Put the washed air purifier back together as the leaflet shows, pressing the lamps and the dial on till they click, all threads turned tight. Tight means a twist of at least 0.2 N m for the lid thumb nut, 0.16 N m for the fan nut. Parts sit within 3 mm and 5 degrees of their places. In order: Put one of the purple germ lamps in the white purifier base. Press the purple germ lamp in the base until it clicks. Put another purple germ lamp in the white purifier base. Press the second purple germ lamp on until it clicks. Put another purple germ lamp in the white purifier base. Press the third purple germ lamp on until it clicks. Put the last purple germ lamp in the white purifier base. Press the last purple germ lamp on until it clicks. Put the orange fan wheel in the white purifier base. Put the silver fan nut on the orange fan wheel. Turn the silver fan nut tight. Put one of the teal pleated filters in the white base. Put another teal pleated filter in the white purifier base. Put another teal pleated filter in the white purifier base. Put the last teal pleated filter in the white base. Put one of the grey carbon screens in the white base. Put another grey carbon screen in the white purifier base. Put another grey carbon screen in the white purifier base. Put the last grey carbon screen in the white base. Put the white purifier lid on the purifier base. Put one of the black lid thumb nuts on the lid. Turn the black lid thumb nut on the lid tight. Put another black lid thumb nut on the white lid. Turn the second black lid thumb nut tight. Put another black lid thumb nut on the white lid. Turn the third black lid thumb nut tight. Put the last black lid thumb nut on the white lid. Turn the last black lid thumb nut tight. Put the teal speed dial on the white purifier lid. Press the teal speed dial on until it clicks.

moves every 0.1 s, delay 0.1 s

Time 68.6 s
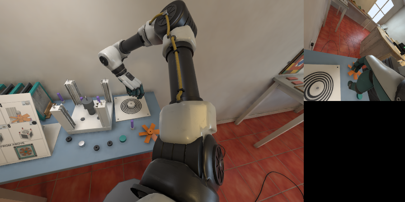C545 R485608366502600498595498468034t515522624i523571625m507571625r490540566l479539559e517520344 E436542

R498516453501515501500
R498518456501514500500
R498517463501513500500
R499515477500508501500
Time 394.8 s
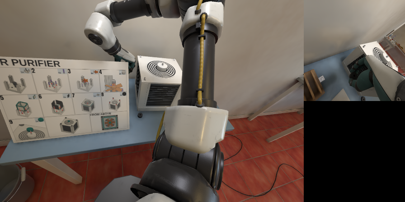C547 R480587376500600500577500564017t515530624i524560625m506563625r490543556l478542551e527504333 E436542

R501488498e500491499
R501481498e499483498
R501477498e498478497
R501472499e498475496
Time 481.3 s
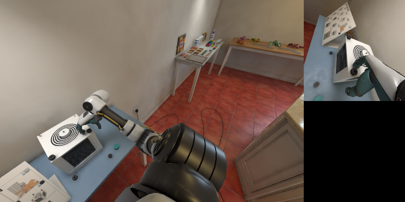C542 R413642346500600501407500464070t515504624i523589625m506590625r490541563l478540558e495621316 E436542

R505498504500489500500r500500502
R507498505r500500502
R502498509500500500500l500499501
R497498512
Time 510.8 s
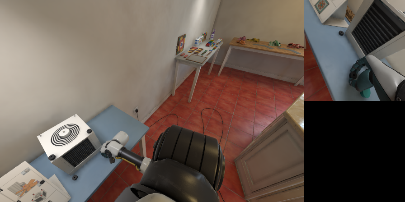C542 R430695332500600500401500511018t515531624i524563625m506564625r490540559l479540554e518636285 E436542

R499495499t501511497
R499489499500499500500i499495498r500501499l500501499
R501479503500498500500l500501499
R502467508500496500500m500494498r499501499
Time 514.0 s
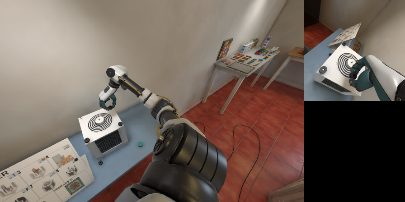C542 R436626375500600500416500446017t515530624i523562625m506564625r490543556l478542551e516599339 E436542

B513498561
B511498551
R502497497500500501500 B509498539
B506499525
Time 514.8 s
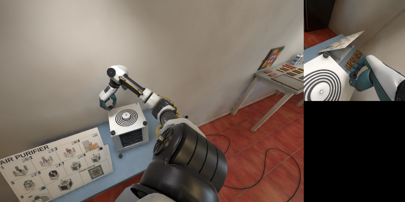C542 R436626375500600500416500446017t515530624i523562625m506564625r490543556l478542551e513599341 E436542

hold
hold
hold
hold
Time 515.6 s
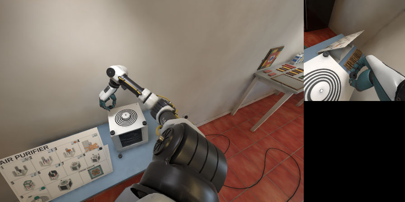C542 R435626376500600500416500446017t515530624i523562625m506564625r490543556l478542551e511599341 E436542

R482509520
R481512521
R484514517
R491513509
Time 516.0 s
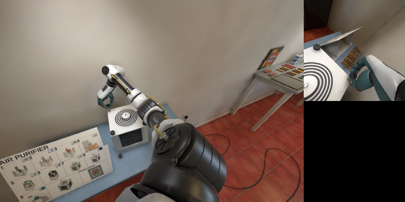C542 R428631385500600499416499446017t515530624i523562625m506564625r490543556l478542551e497598339 E436542

R498509502
R501504499
hold
hold
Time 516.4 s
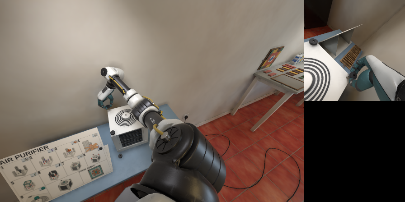C542 R427635386500600500416500446017t515530624i523562625m506564625r490543556l478542551e491597338 E436542

hold
hold
hold
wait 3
R502497498
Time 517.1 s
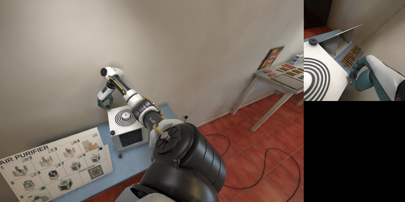C542 R426635386500600500416500446017t515530624i523562625m506564625r490543556l478542551e491597338 E436542

hold
Rt501512497m500492497
hold
hold
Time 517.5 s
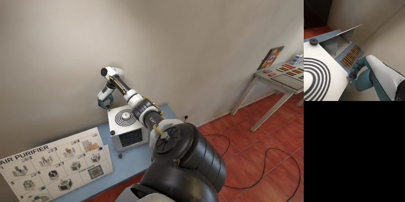C542 R427635386500600500416500446017t515530624i523562625m506564625r490543556l478542551e491597338 E436542

R501499498
R501501498
R501502498
R501503498
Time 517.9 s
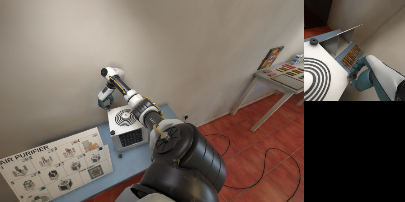C542 R427636386500600500416500446018t515530624i523562625m506563625r490543556l478542551e492597338 E436542

R501503498
R501503498
R501504498
R501504498
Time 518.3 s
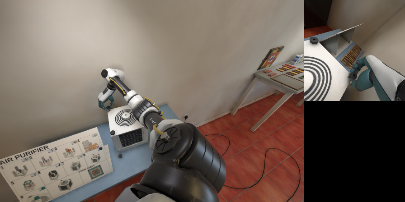C542 R427638386500600500416500446018t515530624i523562625m506563625r490543556l478542551e492598338 E436542

R501503498
R501503498
R501503498
R501498498
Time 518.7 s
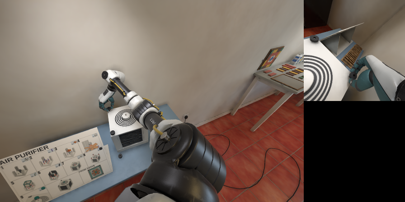C542 R427640386499600500416500446017t515530624i523562625m506563625r490543556l478542551e491598337 E436542

hold
hold
hold
hold
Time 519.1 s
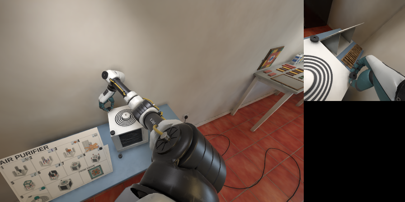C542 R427640386500600500416500446017t515530624i523561625m506563624r490543556l478542551e491598337 E436542

hold
hold
R500498499
hold
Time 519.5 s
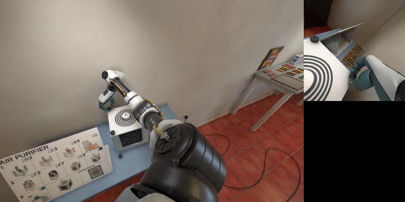C542 R427640386500600500416500446017t515530624i523561625m506563624r490543556l478542551e491598337 E436542

R499499499
R499499498
hold
R501498497
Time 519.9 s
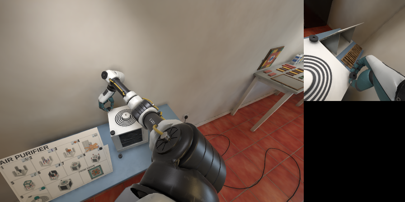C542 R427640386500600500416500446017t515530624i523561625m506563624r490543556l478542551e491598337 E436542

R502498496
R503498497
R503498498
R503499499
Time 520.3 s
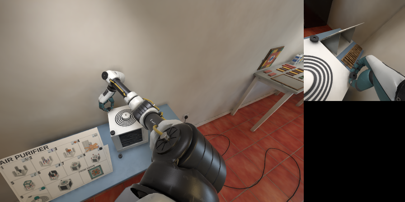C542 R427640386499600500416500446017t514530624i523562625m506563624r490543556l478542551e492599337 E436542

R503499500
hold
R502499500
R501499501
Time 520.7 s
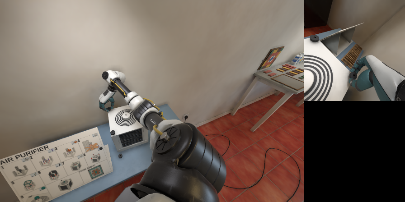C542 R427641386499600500416499446017t514530624i523562625m506564625r490543556l478542551e492598337 E436542

hold
R500499500
R499499499
R499499498
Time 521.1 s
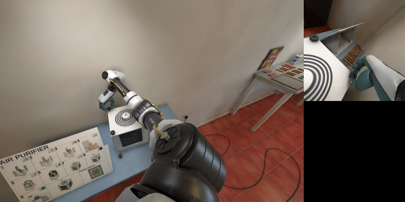C542 R427641387499600500416499446017t515530624i523562625m506564625r490543556l478542551e491598338 E436542

R501498498
R502498497
hold
hold
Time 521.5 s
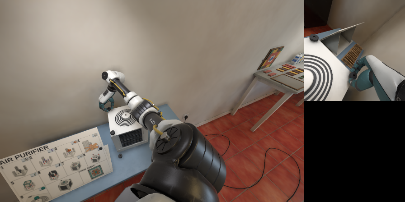C542 R427641386499600500416500446017t515530624i523562625m506563625r490543556l478542551e491598337 E436542

hold
R501500498
R501502498
R501503498
R501503499
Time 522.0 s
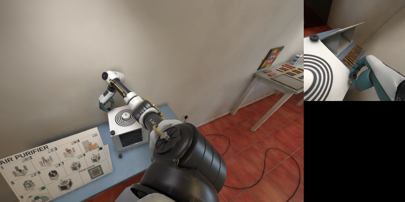C542 R427642386499600500416500446017t515530624i523562625m506563625r490543556l478542551e491599337 E436542

R501498498
hold
hold
hold
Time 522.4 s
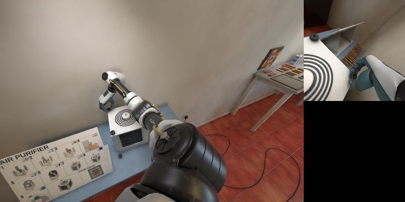C542 R427642386500600500416500446017t515530624i523562625m506563625r490543556l478542551e491599337 E436542

hold
hold
R502498500500517499500
R502498500500534499500
R502498499500542501500
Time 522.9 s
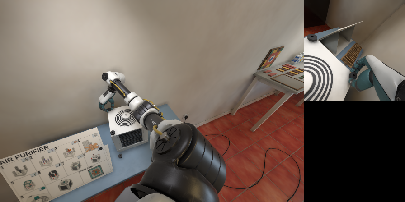C542 R427642386500600500411500454017t515530624i523562625m506564625r490543556l478542551e494600337 E436542

R502498499500544501500
R502499499500544500500m499491496
R501499499500544500500
R501498499500545500500
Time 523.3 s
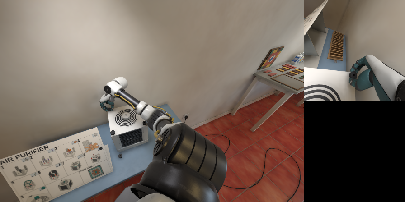C542 R427642386500600499401500516017t515531624i524563625m506565625r490543556l478542551e509610332 E436542

R502498499500543500500
R502498499501529500500
R502498499501512500500
Rt499511497
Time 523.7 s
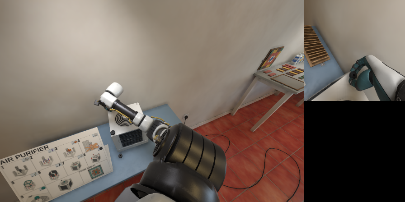C542 R427642386499600499425500566017t516531624i524563625m506564625r490543556l478542551e507617324 E436542

hold
Rt499509498i500495499m500492497
R501499500500493499500t500503499i500498499m500497499
R501499501500486500500t500499500i500501500m500501500
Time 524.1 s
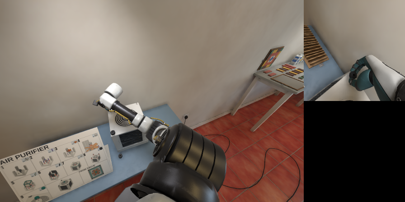C542 R427642386499600500426500567017t516531624i524563625m506564625r490543556l478542551e507618324 E436542

R502499500500483500500t500497500i499503500m500503500
R503499499501482500500t499496500i499505500m500505500
R503498498500481500500t499484500i500515500m500517500r500499502l500499501
R504498497500481500500t499476500i500527499m500523501r500498506l501498505
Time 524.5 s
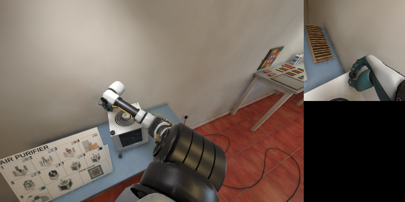C542 R427642387500600500413500549024t516528625i524567625m506567625r490543556l478542551e509615328 E436542

R503497498500481500500t499480500i500522499m500517500r500499505l500499504
R503497499500481500500i500509500m500508500r500499503l500499503
R503496499500482500500r500500502l500500502
R504497500500482500500i500497500r500500502
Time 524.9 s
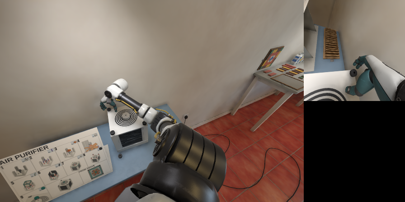C542 R428642386500600500402500522070t515505625i524592625m506588625r490541561l478540555e511610332 E436542

R504498500500482500500i500498500r500500502l501500502
R504498501500482500500r500500502
R503497502500482500500r500500502l500500502
R503497502500483500500r500500502l500500502
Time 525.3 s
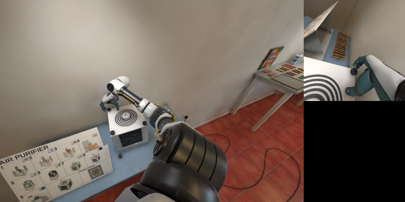C542 R430642387500600500400500495070t515504625i524589625m506589625r490541563l479539557e510606335 E436542

R506498501500489500500
R509498502r500499501
R506498507
R502498513500500500500
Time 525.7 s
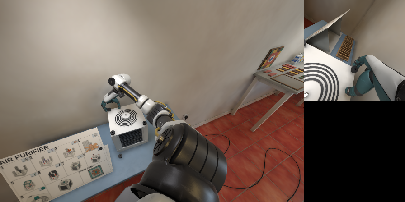C542 R433642388500600500402500478070t515504625i524590625m506589625r490541565l478539559e508603337 E436542

R504498515
R510499513i498495501
R517499506i498493501
R521498499i499491501
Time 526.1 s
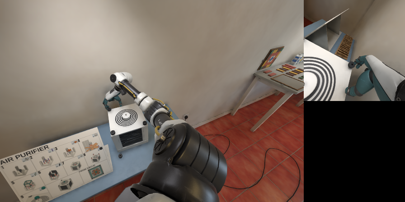C542 R434642394500600499403500477073t515504625i524595625m506589625r490540566l478539559e505601339 E436542

R519498489i501489501
R512498480i502491500
R506498476i502498500
R503498477i501503500
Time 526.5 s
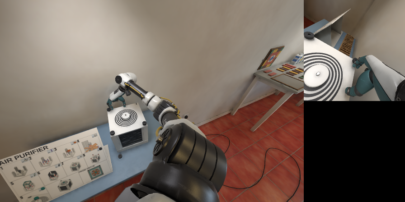C542 R441642391500600500402500478068t515504625i523585626m506589625r490540566l478539559e516600339 E436542

R495500479i501505500
R487501485m502505501
R481501493m502507501
R480500502m501508501
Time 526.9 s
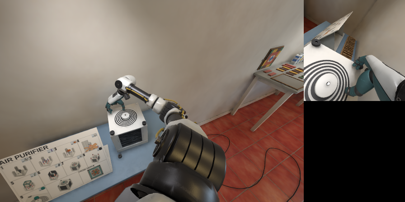C542 R439642383500600500402500478067t515504625i524588626m506583625r490540566l478539559e520602338 E436542

R484500511m500508500
R490499518
R495499521m497501500
R497498518m498498500
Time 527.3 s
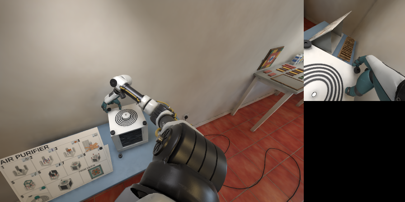C542 R434642387500600500403500477072t515504625i524589625m508594625r490540566l478539559e510604338 E436542

R504497515i498497500m499497500
R511498512m500496500
R517498506i498493501
R521498499i499491501
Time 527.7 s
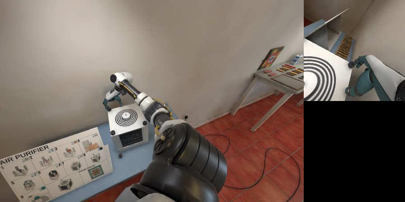C542 R435642394500600499403500478074t515504625i524595625m506591625r490540566l478539559e505601339 E436542

R518498489i501490501
R511498480i502493501
R506498477i501499500
R503498477i501503500
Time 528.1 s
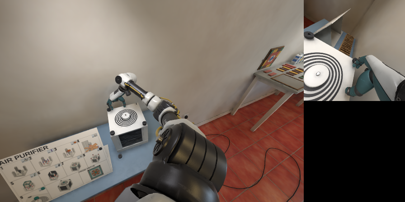C542 R441642391500600500402500478068t515504625i523585626m506589626r490540566l478539559e516601339 E436542

R495499479
R487500484m502505500
R482501492m501507500
R480500501m500508501
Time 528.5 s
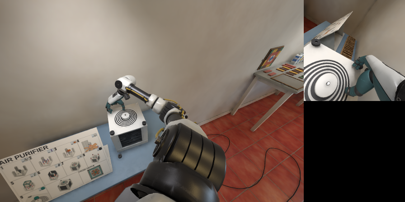C542 R439642383500600500402500478067t515504625i524588626m507584625r490540566l478539559e520602338 E436542

R484500511m500508501
R490499519m498506500
R495499521
R497498518m498498500
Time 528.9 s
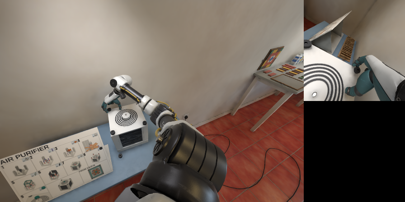C542 R434642387500600500403500478072t515504625i524588626m508595626r490540566l478539559e510604338 E436542

R504498515m500496500
R511498512i498495500m500496500
R517498506i498493500
R521498499i499491501
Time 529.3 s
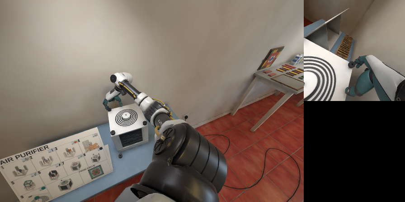C542 R435642394500600499403500478074t515504625i524595625m506590625r490540566l478539559e505601339 E436542

R518498489i501490501
R512498479i502493500
R506498476i501499500
R503498477i501503500
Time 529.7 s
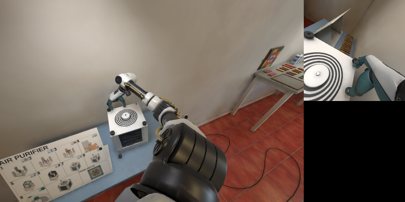C542 R441642391500600500402500478068t515504625i523585625m506589625r490540566l478539559e516601339 E436542

R495499479
R487500484i500503500m502505500
R481500493m502506501
R480500501m501508501
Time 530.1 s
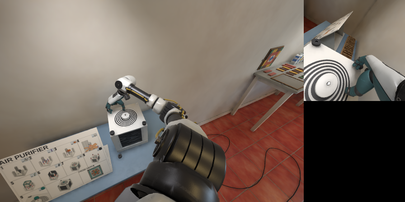C542 R439642383500600500402500478067t515504625i524588625m506584625r490540566l478539559e520602338 E436542

R484500511
R490499519m498506500
R495498521
R498498518m497497500
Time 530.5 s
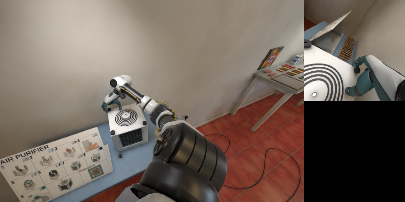C542 R434642387500600499403500478073t515504625i524589625m508595626r490540566l478539559e510604338 E436542

R504498515i499497500m499496500
R511498512i499494501m500496500
R517498506i499493501
R520498499i500490501
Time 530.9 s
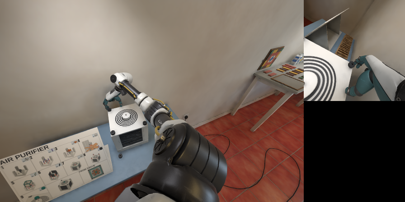C542 R435643394500600499403500478074t515504625i524595625m506590626r490540566l478539559e505601339 E436542

R518498488i501489501
R512498479i502492500
R506498476i501500500
R503498477i500503500
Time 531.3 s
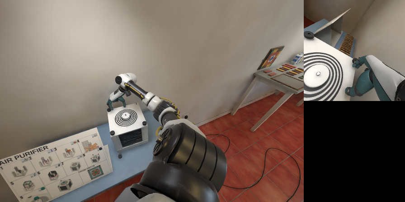C542 R441642391500600500402500478068t515504625i523585626m506589626r490540566l478539559e516601339 E436542

R495499479i500504500
R487500484i500503500m502505500
R482501493m501506500
R480500501m501507500
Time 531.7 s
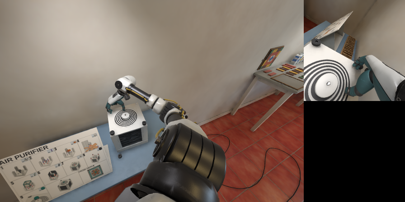C542 R439642383500600500402500478067t515504625i524588626m506584625r490540566l478539559e520602338 E436542

R482499510m500507500
R485499516m499505500
R492499513m497502500
Rm498499500
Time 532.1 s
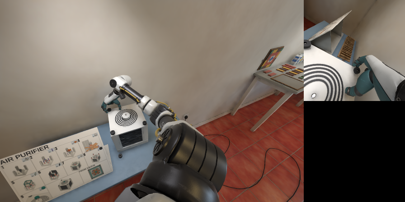C542 R433643387500600499403500478072t515504625i524589626m508593625r490540566l478539559e509604337 E436542

Rm499497500
hold
R500497498m500497500
hold
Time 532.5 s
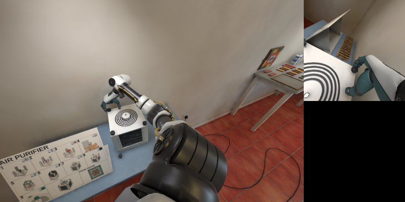C542 R432643388500600500402500478071t515504625i524589626m506590625r490540566l478539559e507604337 E436542

R498498499500499500500t500504500i500496500m500495500
R495498498500497500500m500495500
R493498498501495500500i500496500m500495500
R494498498501494500500t500503500i500496500m500495500
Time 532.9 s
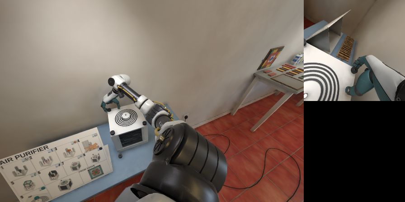C542 R431643388500600499403500476064t515507625i524586626m506586625r490540566l478539559e505604337 E436542

R496497498500493500500t500503500i500496500m500495500
R497498498500493500500t500503500i500496500m500495500
R497498498500493500500t500504500i500495500m500495500
R496498498500493500500t500504500i500495500m500495500
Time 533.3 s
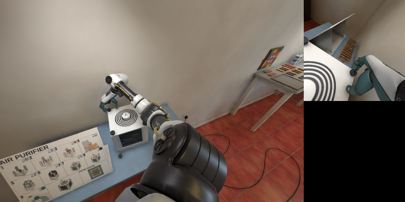C542 R429643388500600500406500466056t515510625i524582626m506580625r490540566l478539559e500603337 E436542

R496498497500494500500t500504500i500495500m500495500
R497498497500494500500t500504500i500494500m500495500
R498497497500493500500t500504500i500494500m500495500
R497497496500493500500t500505500i500494500m500495500
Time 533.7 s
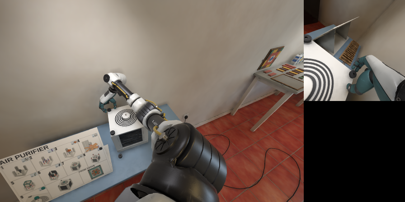C542 R427643387500600500410500457044t515515625i524575626m506573625r490540566l478539559e495601337 E436542

R497498497500494500500t500505500i500494500m500495500
R499498497500494500500t500505500i500494500m500495500
R501497498500495500500t500505500i500494500m500495500
R501498498501497500500t500505500i500494500m500495500
